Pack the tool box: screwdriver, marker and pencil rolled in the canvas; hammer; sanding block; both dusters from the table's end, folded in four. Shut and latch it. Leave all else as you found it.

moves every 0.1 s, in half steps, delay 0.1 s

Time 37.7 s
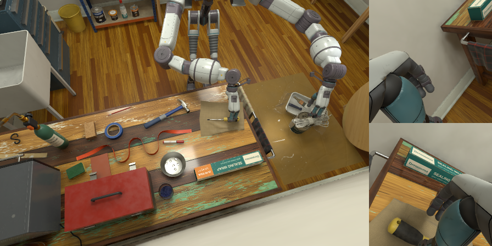C563 R571772410500600493501493400050t521522653i529593655m506593655e463731486 L692764414499600498513502599050t521477653i530407654m506407655e698717554

hold
R502500499
hold
hold
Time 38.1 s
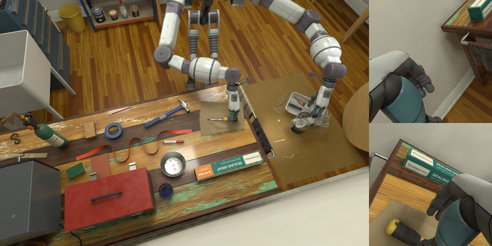C563 R571772410500600493501493400050t521522653i529593655m506593655e464731486 L692764414499600498513502599050t521477653i530407654m506407655e698717554

R465500484t500505500i500496500m500496500
R430502468t500506500i500494500m500495500
R414504460m500495500e440494513
R417504460502498499500t500506499i500496499m500498499e441488512
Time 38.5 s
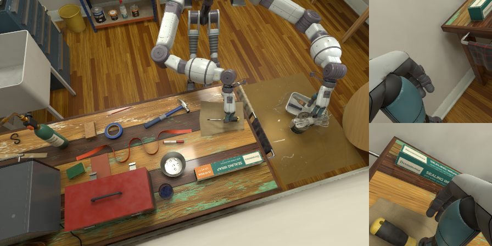C563 R559772404500600493501493400040t521528653i529587655m506589655e455731488 L692764414499600498513503599050t521477653i530407654m506407655e698717554

R418502462t500501500i501500500m500499500e444488513
R418502462e448492515
R420502461i500501500e454492515
R420502461500498500500e455490514
